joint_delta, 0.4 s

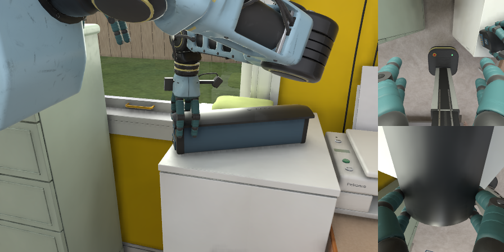R joints 57 46 -71 103 -111 86 27, 461 -175 72, 2 6 -100, -90 -43 -4, 84, tips 18 -53 132, 19 47 133, -19 46 133, -19 -53 132. L joints 115 22 -102 95 -67 86 -20, 444 35 285, 0 0 -100, 0 -100 0, 112, tips 19 66 131, 19 -66 131, -19 -66 131, -19 66 131. Torso joints 814. Camera -239 -381 383, 88 24 -40, 26 -96 0

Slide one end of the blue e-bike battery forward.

R500505502506505505503485t500510501i500488501m500488501r500515501 L500500500500500500501500
